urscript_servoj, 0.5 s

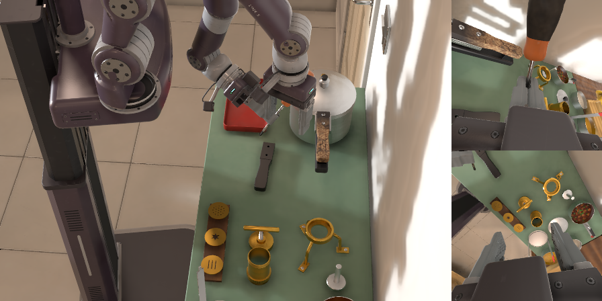R joints 15 12 15 115 -1 37 -65, 379 -278 400, -1 -1 -100, 78 -63 0, 69. L joints -42 52 48 99 0 -84 34, 376 -98 215, 67 -61 -42, -37 -77 51, 5. Torso joints 967. Base. Camera 185 -1315 1534, 4 65 -76, 100 -9 -2
servoj([0.2623, 0.2157, 0.2690, 2.0067, -0.0126, 0.6521, -1.1412]) # right
rq_move(68) # right
servoj([-0.7390, 0.9048, 0.8314, 1.7304, 0.0068, -1.4618, 0.6009]) # left
rq_move(241) # left
set_torso([0.967])
set_base([0.000, 0.000, 0.0000])

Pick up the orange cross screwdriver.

servoj([-0.1147, 0.2097, 0.2153, 1.9303, -0.0002, 0.7837, -0.7804]) # right
rq_move(76) # right
servoj([-0.6907, 0.9726, 0.8809, 1.5828, 0.0222, -1.7827, 0.0433]) # left
rq_move(255) # left
set_base([0.000, 0.000, 0.0002])
